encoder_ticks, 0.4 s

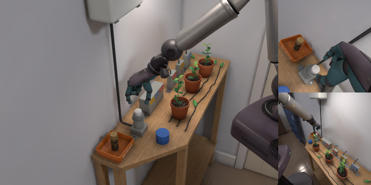R joints -16 26 31 108 -1 11 -13, 408 382 156, -2 8 -100, 57 82 5, 29, tips 15 16 125, 15 77 126, 6 43 74, -10 41 66, -21 39 59. Torso joints 688. Camera -359 847 851, 69 -42 -59, -55 -84 -4
1866,2339,2400,3282,2038,2170,1895,29,15,16,125,15,77,126,6,43,74,-10,41,66,-21,39,59,688

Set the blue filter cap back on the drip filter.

1866,2339,2399,3283,2038,2170,1895,95,15,-12,123,23,105,124,6,99,125,-10,41,66,-21,39,59,688
